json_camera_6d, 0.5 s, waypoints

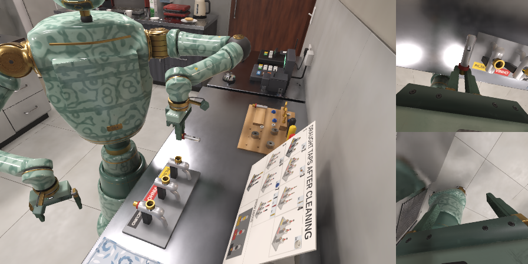R -487 283 821, -3 79 61, -90 25 -36, 110. L -64 11 832, -2 78 62, -33 58 -74, 14. Base. Camera 1561, 2 -79 -61
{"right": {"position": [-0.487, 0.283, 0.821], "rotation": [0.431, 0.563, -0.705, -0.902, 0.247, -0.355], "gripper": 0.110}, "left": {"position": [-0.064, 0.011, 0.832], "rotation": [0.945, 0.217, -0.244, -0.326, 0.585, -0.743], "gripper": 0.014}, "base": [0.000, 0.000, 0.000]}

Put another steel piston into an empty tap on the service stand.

{"right": {"position": [-0.487, 0.282, 0.821], "rotation": [0.432, 0.563, -0.705, -0.902, 0.247, -0.355], "gripper": 0.110}, "left": {"position": [-0.175, 0.055, 0.736], "rotation": [0.943, 0.221, -0.250, -0.333, 0.574, -0.748], "gripper": 0.008}, "base": [0.000, 0.000, -0.001]}
